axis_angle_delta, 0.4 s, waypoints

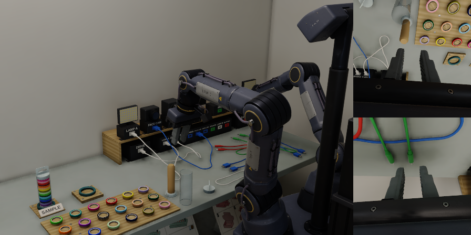R 578 -443 857, 12 -55 -83, 98 22 0, 24. L 338 289 1047, 31 -1 -95, 1 100 0, 25. Base. Camera -702 1105 1593, 74 -58 -34, -61 -79 0

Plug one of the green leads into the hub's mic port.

right position: 0.1 -1.8 -4.1; rotation: -0.68 -0.73 0.01 0.9
left position: 0.0 0.0 0.0
base: 0.0 0.0 0.0
